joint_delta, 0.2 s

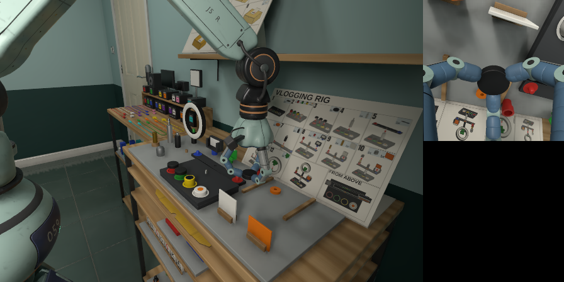R joints 9 33 93 2 46 -105, 519 -88 923, 1 0 -100, -8 100 0, 30, tips 0 -23 132, 20 11 131, -20 11 131. Torso joints 279. Base. Camera 281 -512 1195, 30 89 -35, 95 -32 1

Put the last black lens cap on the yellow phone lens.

R468465588497451533485t500514492i481488486m520489486 B500500500
